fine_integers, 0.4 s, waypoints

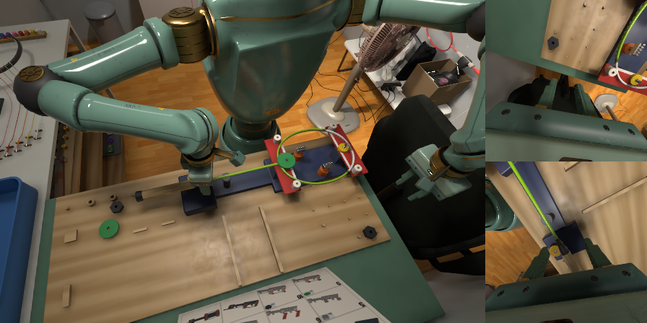R 356 -299 171, 0 2 -100, 94 -34 -1, 67. L 576 168 193, 0 1 -100, -100 1 0, 35. Base. Camera 631 -325 733, -45 21 -87, 37 93 3
35551,-29871,17054,-25613,-17921,-93,6749,57598,16792,19253,-22098,22249,129,3532,0,0,0

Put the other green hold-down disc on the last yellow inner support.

34929,-45486,16136,-28061,-13815,15,6749,57594,16783,19262,-22093,22242,135,3532,1,-10,1
